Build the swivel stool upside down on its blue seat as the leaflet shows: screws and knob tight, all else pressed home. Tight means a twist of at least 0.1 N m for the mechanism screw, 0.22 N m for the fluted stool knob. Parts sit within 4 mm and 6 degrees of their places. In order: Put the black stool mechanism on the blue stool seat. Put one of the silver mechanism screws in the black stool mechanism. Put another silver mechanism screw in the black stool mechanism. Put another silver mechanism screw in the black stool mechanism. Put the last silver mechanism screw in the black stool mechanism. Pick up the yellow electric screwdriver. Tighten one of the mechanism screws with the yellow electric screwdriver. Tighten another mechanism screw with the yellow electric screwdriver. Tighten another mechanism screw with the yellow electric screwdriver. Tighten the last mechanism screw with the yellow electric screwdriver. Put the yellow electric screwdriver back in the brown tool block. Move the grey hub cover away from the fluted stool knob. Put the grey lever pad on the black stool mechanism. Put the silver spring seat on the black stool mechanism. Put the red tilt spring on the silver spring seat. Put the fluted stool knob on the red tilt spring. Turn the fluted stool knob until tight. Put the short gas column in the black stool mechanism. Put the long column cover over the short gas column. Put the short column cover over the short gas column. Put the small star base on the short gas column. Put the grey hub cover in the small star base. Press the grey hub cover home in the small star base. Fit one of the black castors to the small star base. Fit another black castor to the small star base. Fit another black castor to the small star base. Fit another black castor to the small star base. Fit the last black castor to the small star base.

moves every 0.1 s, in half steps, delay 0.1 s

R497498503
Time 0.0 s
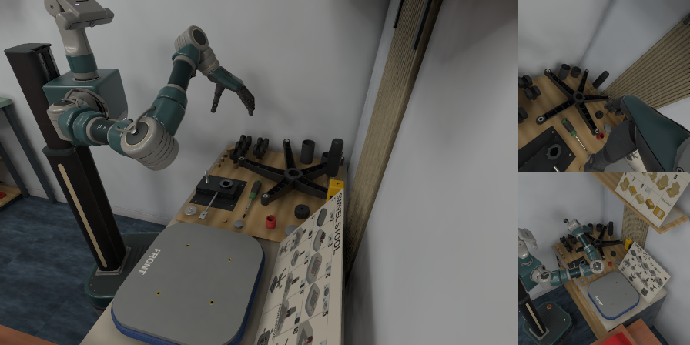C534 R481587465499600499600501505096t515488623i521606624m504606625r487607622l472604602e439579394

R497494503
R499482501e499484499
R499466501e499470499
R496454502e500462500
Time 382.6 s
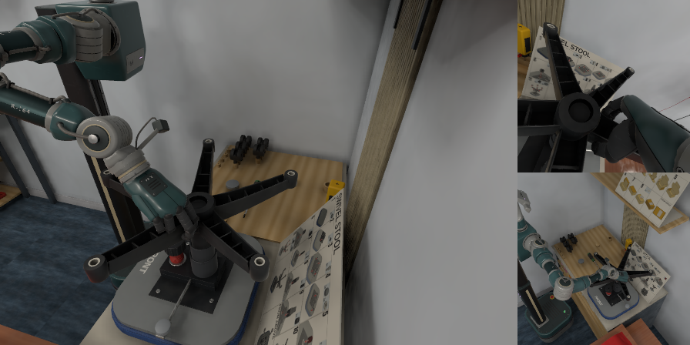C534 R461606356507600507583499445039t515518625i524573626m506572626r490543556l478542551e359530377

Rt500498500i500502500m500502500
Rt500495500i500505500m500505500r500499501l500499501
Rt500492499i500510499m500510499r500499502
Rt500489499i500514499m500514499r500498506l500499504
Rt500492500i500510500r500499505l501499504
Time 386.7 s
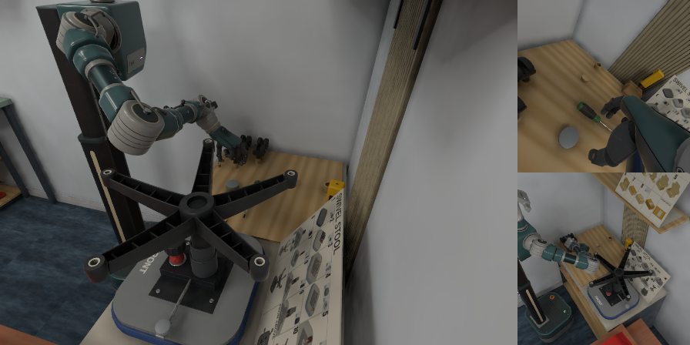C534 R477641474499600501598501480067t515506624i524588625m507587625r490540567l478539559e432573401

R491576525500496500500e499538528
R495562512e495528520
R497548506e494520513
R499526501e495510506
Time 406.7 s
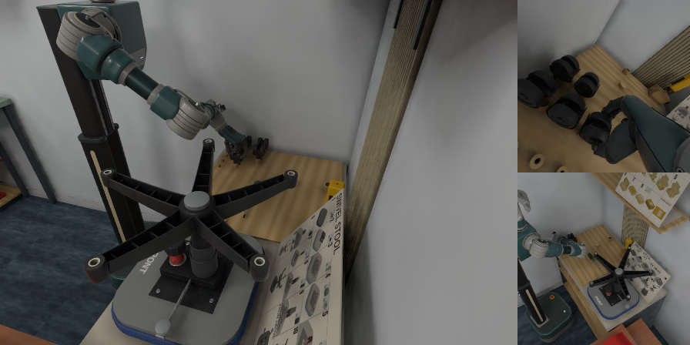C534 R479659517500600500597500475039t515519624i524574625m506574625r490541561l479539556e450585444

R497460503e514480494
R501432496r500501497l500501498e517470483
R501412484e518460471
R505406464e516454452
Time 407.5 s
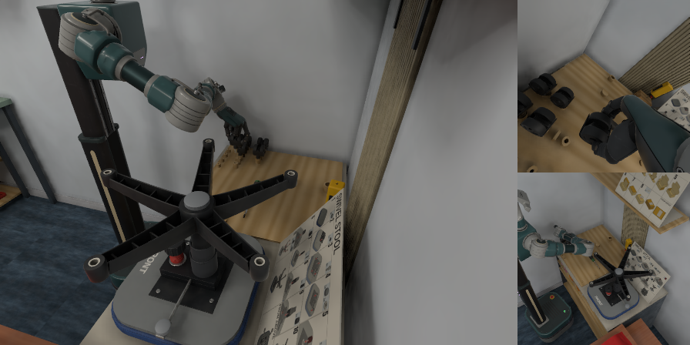C534 R481633505500600500597500474039t515519624i524574625m506574625r490542556l478541551e453571429

R511436410e471446410
R511436413e464444411
R512436412e457444416
R512436412e449446419
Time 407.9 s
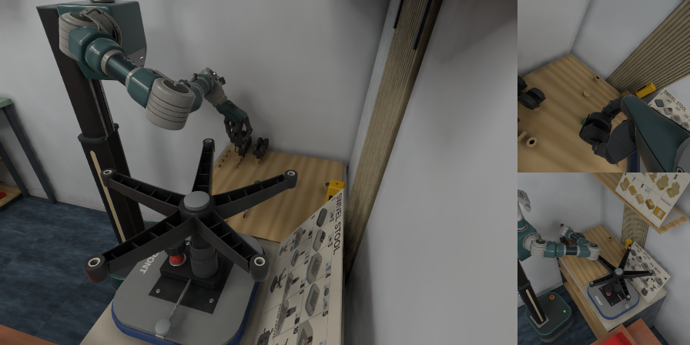C534 R483621488500600500597500475039t514519624i524574625m506574625r490542556l478541551e447560410

R512434412e440448423
R511436410e434450427
R511438410e430454435
R512438409e426456442
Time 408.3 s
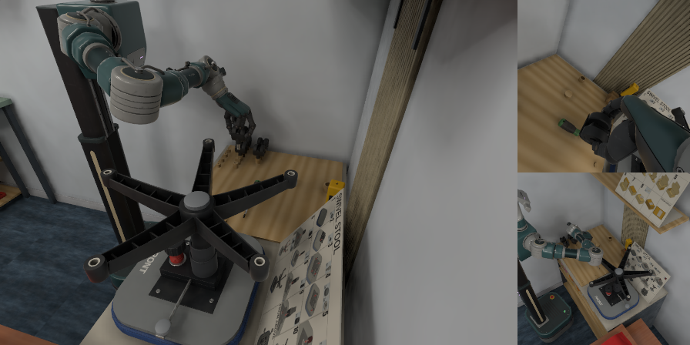C534 R486607466500600500597500474039t514519624i524574625m506574625r490542556l478541551e435549394

R513442407e420460445
R513446404500502500500e418466451
R512450403e421474462
R511454400e420480466
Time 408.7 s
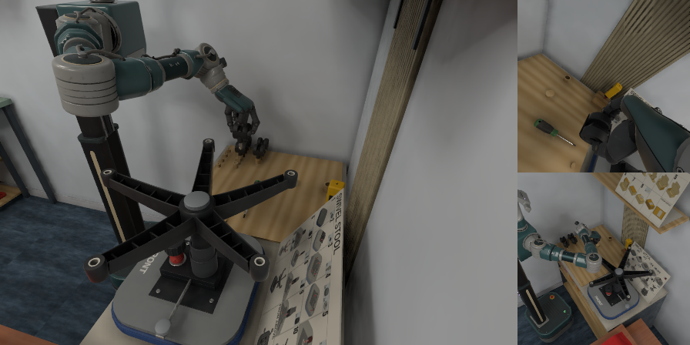C534 R489595445500600500597500474039t514519624i524574625m506574625r490542556l478541551e419541382

R511462397e426480472
R511466397
R514466397
R514470394
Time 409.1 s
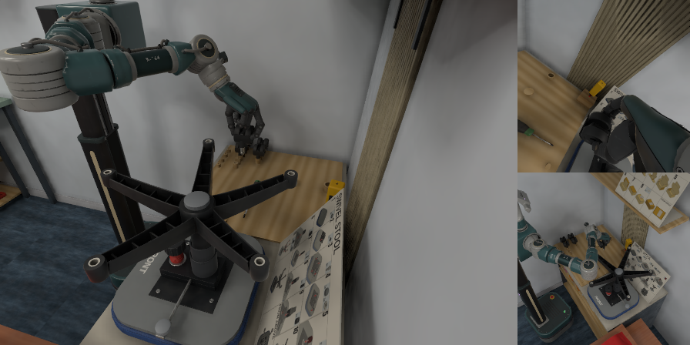C534 R492587426499600500597501474039t514519624i524574625m506574625r490542556l478541551e404537376

R514474394
R513474396
R513474396
R512474393
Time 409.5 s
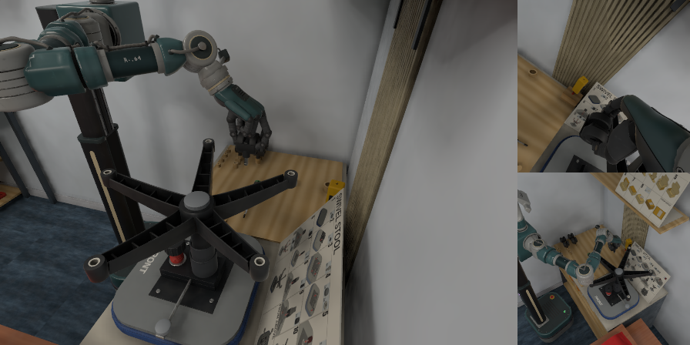C534 R495581403499600500596501474039t514519624i524574625m506574625r490542556l478541551e395536375

R512474393
R511474395
R513474396
R513474396e520492505
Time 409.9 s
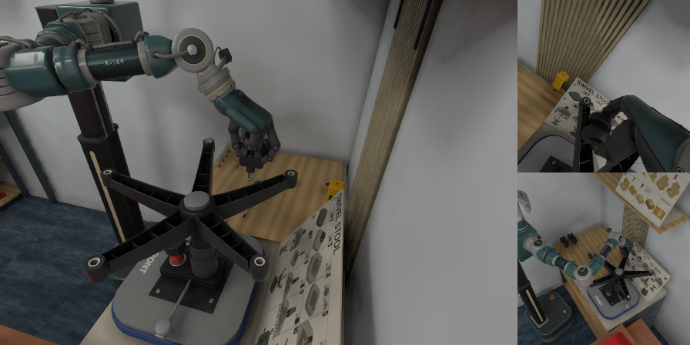C534 R498576376499600500596501474039t514519624i524574625m506574625r490542556l478541551e393535374

R513472396e527492506
R513472396e539492508
R513474396e546490512
R513474396e559490515
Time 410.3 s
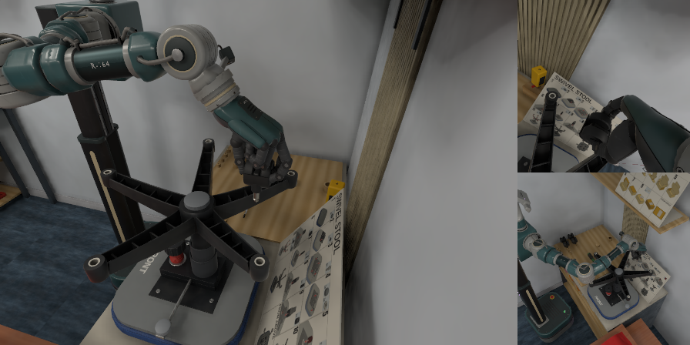C534 R502571353499600500596501474039t514519624i524574625m506574625r490542556l478541551e398534375

R511474400
R508490416
R505516440
R502536464
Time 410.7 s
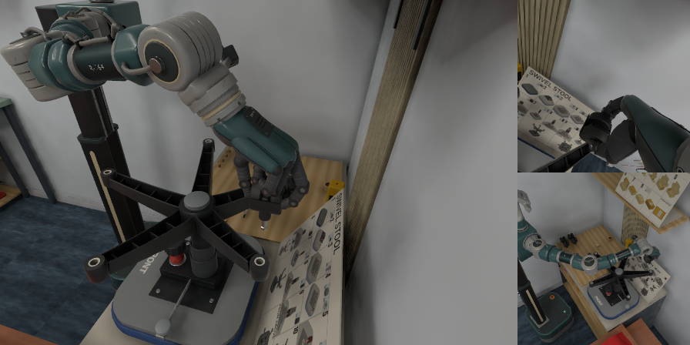C534 R505567331499600500596501474039t514519624i524574625m506574625r490542556l478541551e412531379

R499540486
R497530500
R495514506
hold
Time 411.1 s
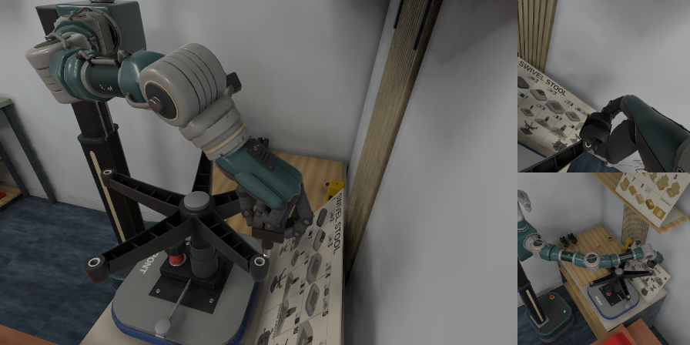C534 R505574326499600500596501474039t514519624i524574625m506574625r490542556l478541551e417534381

hold
hold
hold
hold
Rt505540485i497479494r499501500
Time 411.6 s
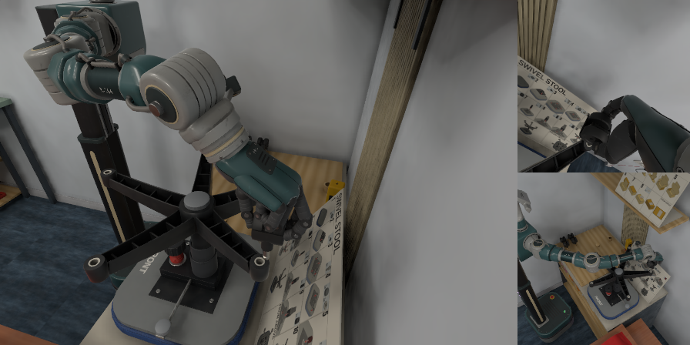C534 R505575326499600499596501474039t514519624i524574625m506574625r490542556l478541551e416534381

hold
hold
hold
hold
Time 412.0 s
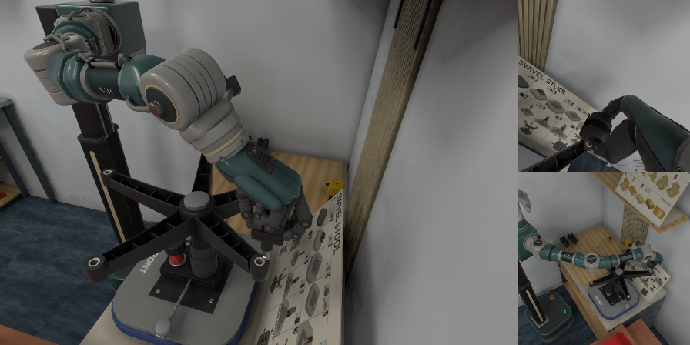C534 R505575326499600499596501474039t515519624i522574625m505574625r489543556l478541551e416534381

R495496506
R493496507
hold
hold
hold
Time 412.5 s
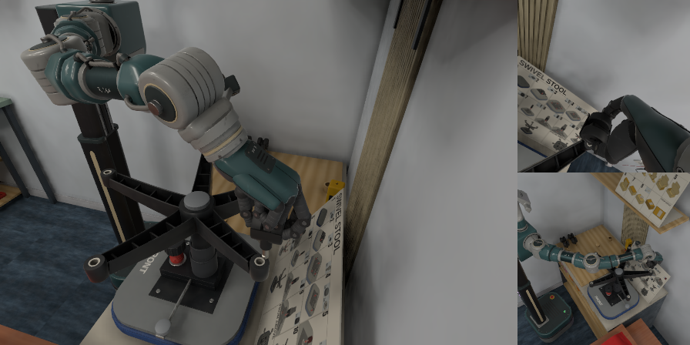C534 R505575326499600499596501473039t515519624i522574625m505574625r489543556l478541551e415534380

R493498505
R487500502501500501500
R483502501
R485502502
hold
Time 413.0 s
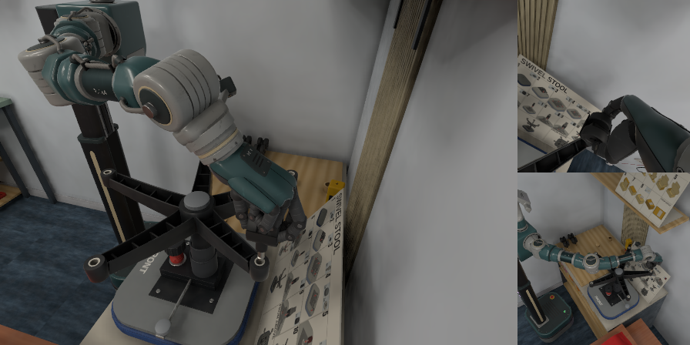C534 R503575326498600500596502473039t515519624i522574625m505574625r489543556l478541551e414534380

hold
hold
hold
Rt503540486m501481494
hold
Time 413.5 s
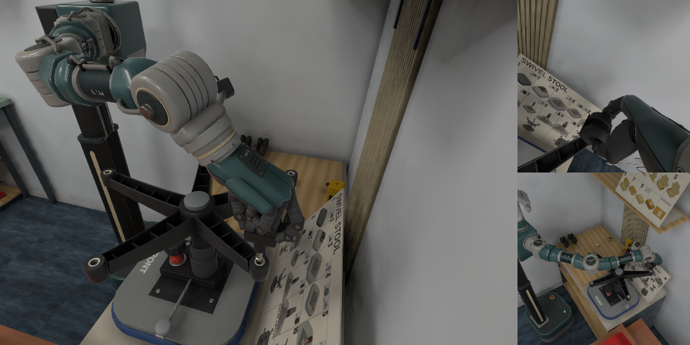C534 R503576326498600500596502473039t515519624i522574625m505574625r489543556l478541551e414535380

hold
hold
R496498504
R496502502
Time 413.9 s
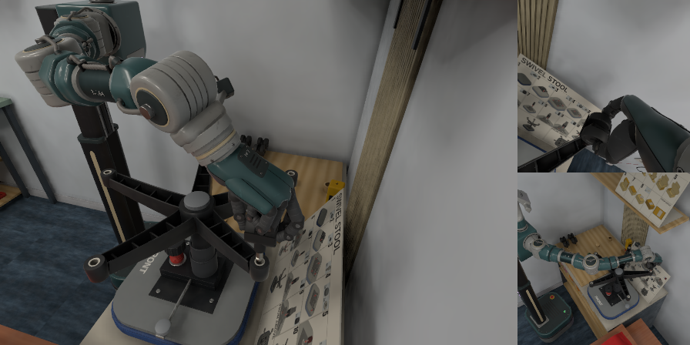C534 R503576326498600500596502474039t513519624i523574625m507574625r489543556l478541551e414535380

R496506502499500501500
R497506503
R496504504
R496502504
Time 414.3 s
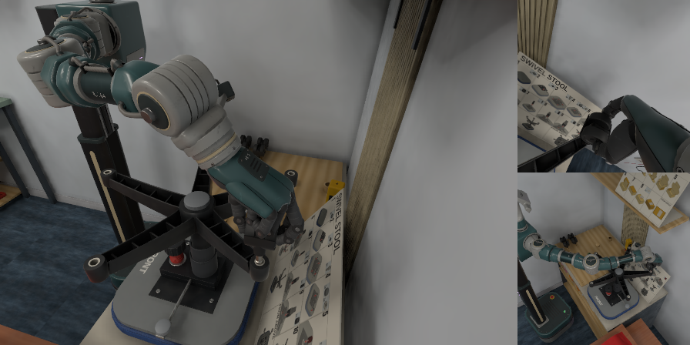C534 R502577325498600500596502474039t513519624i523574625m507574625r489543556l478541551e414535380

R496504504
R496506504t506540485m499480493
R496510504
R495514503
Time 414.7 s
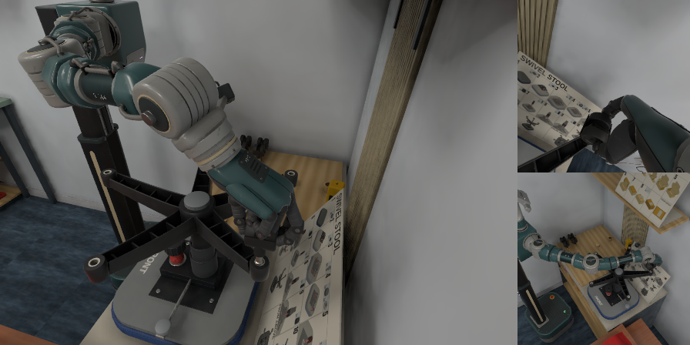C534 R503578326498600500596502474039t513519624i523574625m507574625r489543556l478541551e414535380

R497498503500500500500
R496496499
hold
hold
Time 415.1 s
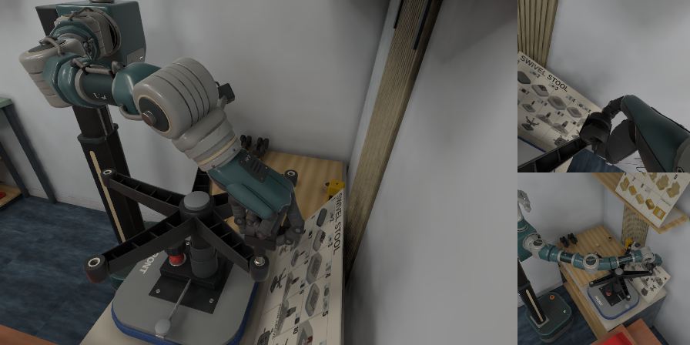C534 R503578325498600500596502474039t515519624i523574625m507574625r489543556l478541551e414535380

hold
hold
R496492504
R496488504
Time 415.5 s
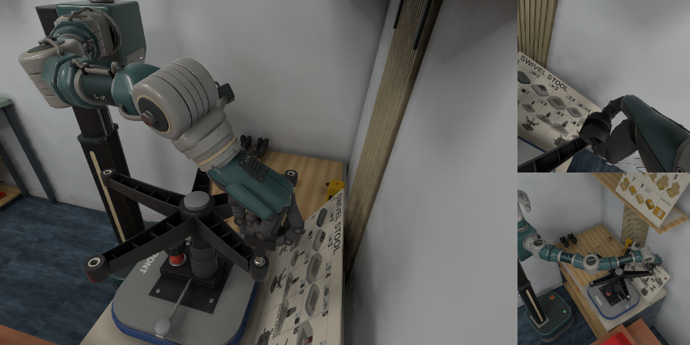C534 R503578325498600500596502474039t515519624i523574625m507574625r489543556l478541551e414535380

R496488504
R496492507500500500500
hold
hold
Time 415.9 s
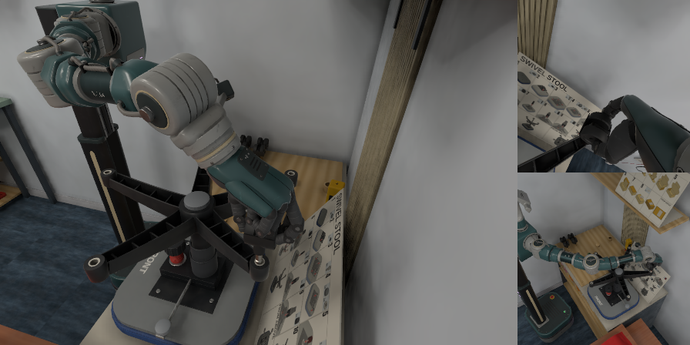C534 R502576325498600500596502474039t515519624i523574625m507574625r489543556l478541551e414535380

R496496504
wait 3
R497500503
R499502504497500500500
R497504506
R496504504
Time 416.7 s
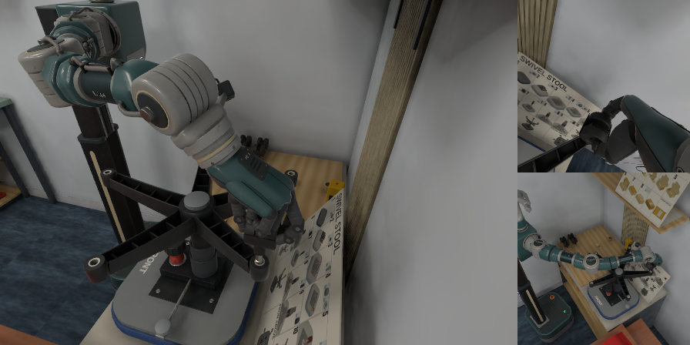C534 R503577325498600499596502474039t515519624i523574625m507574625r489543556l478541551e414535380

R496504504
R497502506
R496504504
R496508504
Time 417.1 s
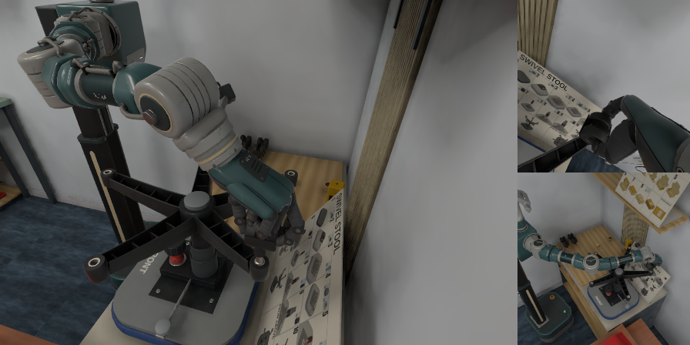C534 R503578325498600499596502474039t515519624i523574625m507574625r489543556l478541551e414535380

R496512504
R497498503
hold
hold
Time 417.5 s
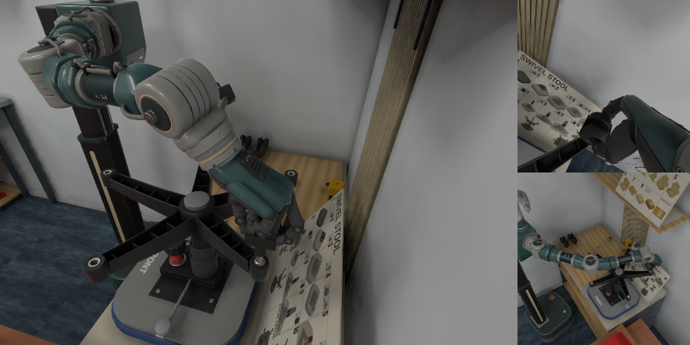C534 R503578326498600498596502474039t515519624i523574625m507574625r489543556l478541551e414536380

Rt503540485i499479494
hold
hold
R495500503
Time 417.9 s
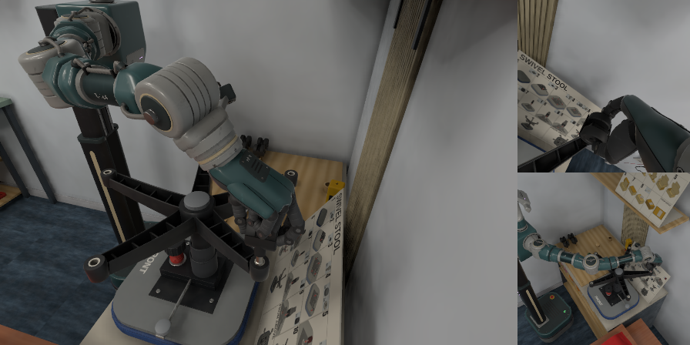C534 R503578326498600499596502474039t514519624i524573625m507574625r489543556l478541551e414535380

R495502503
hold
R497504503
hold
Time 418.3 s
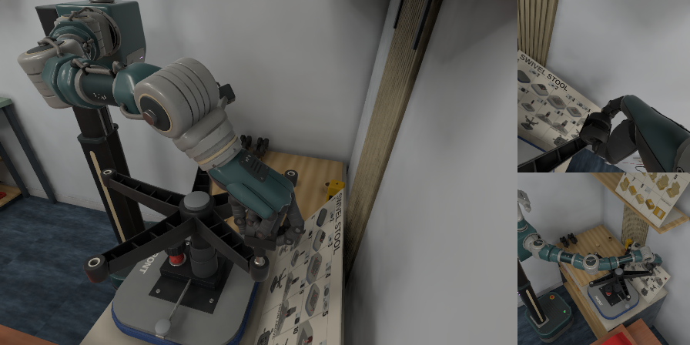C534 R503578326498600498596502474039t514519624i525573625m507574625r489543556l478541551e414536380

R496502504
R496500504
R496500502
R497498500t506540486m498481494
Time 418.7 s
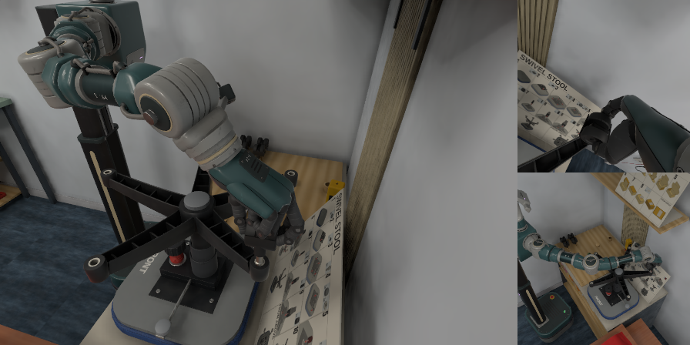C534 R503578326498600498596502474039t514519624i525573625m507574625r489543556l478541551e414536380

hold
R496498504
R493496507
hold
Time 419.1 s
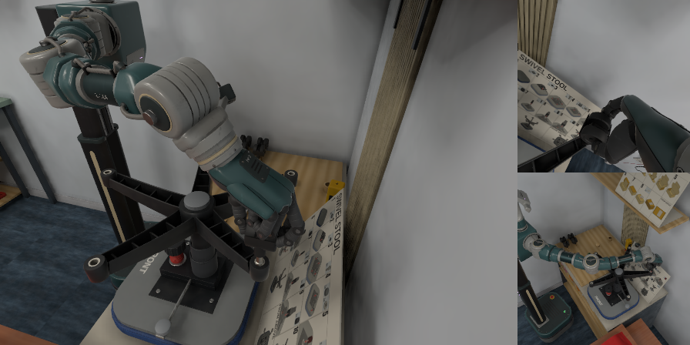C534 R503578325498600499596502474039t515519624i524574625m506574625r489543556l478541551e414535380

R493500505
R495502506
hold
R495504503
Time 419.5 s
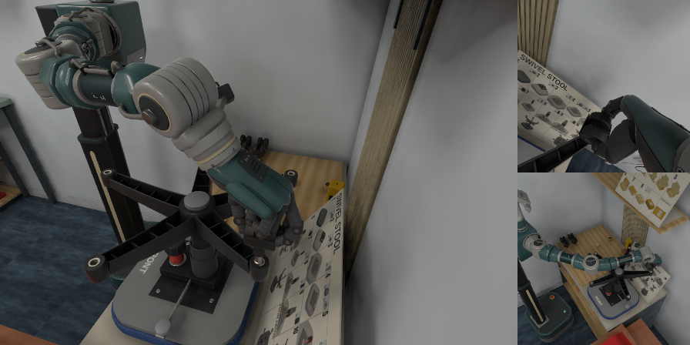C534 R502578326498600498596502474039t515519624i524574625m506574625r489543556l478541551e413536379

R494504500
hold
hold
R495502503
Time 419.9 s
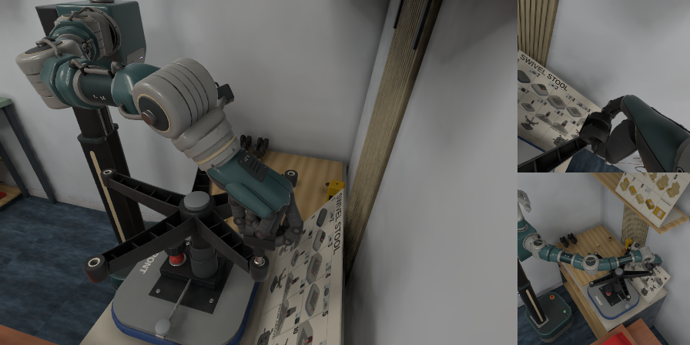C534 R502578326498600498596501474039t515519624i524574625m506574625r489543556l478541551e413536380

R495502506
R497500506
R499498504
hold
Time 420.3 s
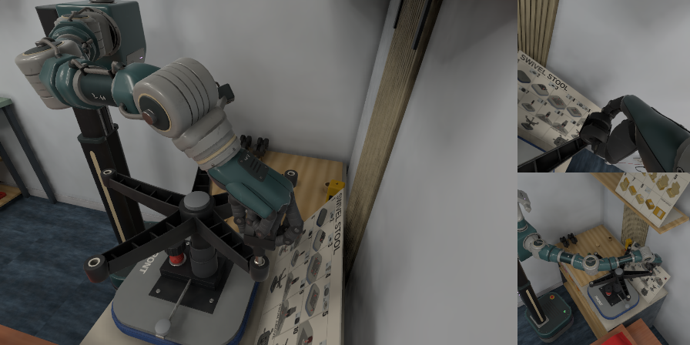C534 R502578326498600498596502474039t515519624i524574625m506574625r489543556l478541551e413536379

R497498506
R500496506
R500498506
R500502506
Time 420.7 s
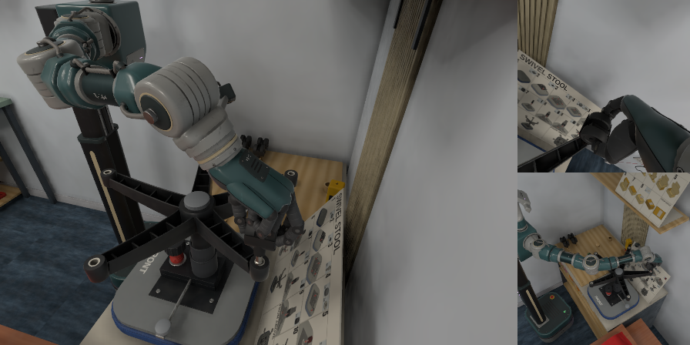C534 R503578326497600499596502473039t515519624i524574625m506574625r489543556l478541551e414536380

hold
hold
R497504503
hold
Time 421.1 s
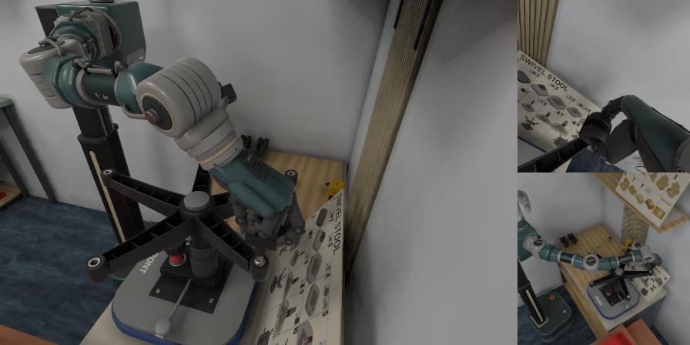C534 R503578326498600498596502474039t515519624i524574625m506574625r489543556l478541551e414536380

R497504503t503540485
R497506503
hold
R497506503
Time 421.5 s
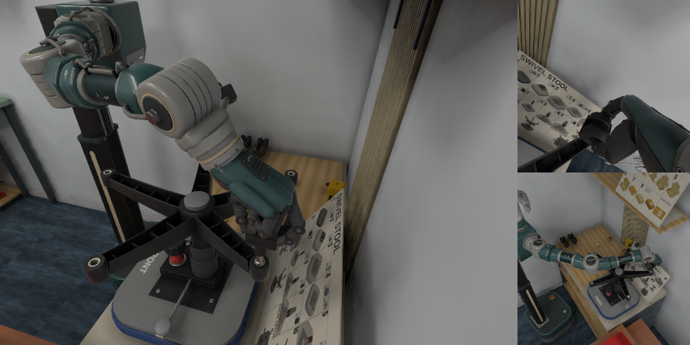C534 R503578326498600498596502474039t515519624i524573625m506574625r489543556l478541551e415536380

hold
hold
hold
R496506504500500503500
R496506502
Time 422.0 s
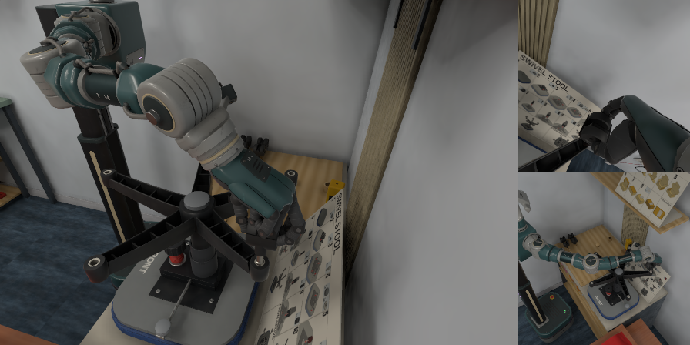C534 R503578326497600498596502474039t515519624i524573625m506574625r489543556l478541551e415536380

R496504499
R494502495
R494502495
R494502497
